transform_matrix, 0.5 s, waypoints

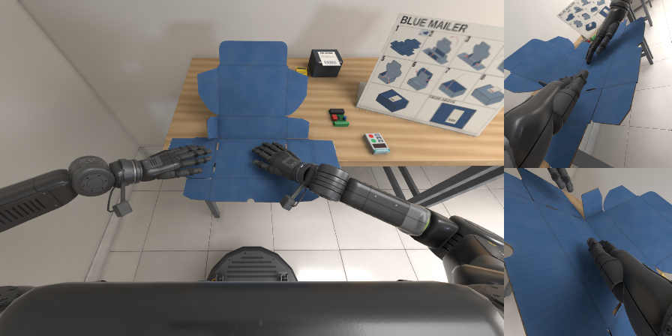R 391 -67 833, 23 18 -96, 76 58 29, 26, tips 56 104 74, 27 143 97, 5 145 110, -17 143 100, -40 123 85. L 358 202 867, 18 -26 -95, -54 78 -31, 28, tips 55 -104 74, 26 -141 100, 5 -154 102, -17 -145 98, -40 -121 88. Base. Head 0 55. Camera 87 1 1354, 53 0 -85, 0 -100 0
right matrix: -0.608 0.760 0.230 0.391 0.794 0.581 0.176 -0.067 0.000 0.290 -0.957 0.833; gripper: 0.026; thumb: 0.056 0.104 0.074; index: 0.027 0.143 0.097; middle: 0.005 0.145 0.110; ring: -0.017 0.143 0.100; little: -0.040 0.123 0.085
left matrix: -0.821 -0.542 0.180 0.358 -0.571 0.779 -0.257 0.202 -0.001 -0.314 -0.949 0.867; gripper: 0.028; thumb: 0.055 -0.104 0.074; index: 0.026 -0.141 0.100; middle: 0.005 -0.154 0.102; ring: -0.017 -0.145 0.098; little: -0.040 -0.121 0.088
base: 0.000 0.000 0.000
head: -0.002 0.959

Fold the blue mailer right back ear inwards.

right matrix: -0.762 0.607 0.223 0.401 0.647 0.715 0.266 -0.167 0.002 0.347 -0.938 0.863; gripper: 0.029; thumb: 0.055 0.103 0.075; index: 0.026 0.144 0.097; middle: 0.005 0.153 0.103; ring: -0.018 0.144 0.099
left matrix: -0.821 -0.543 0.177 0.359 -0.572 0.779 -0.257 0.202 0.002 -0.312 -0.950 0.866; gripper: 0.029; thumb: 0.056 -0.104 0.074; index: 0.027 -0.142 0.099; little: -0.040 -0.123 0.085
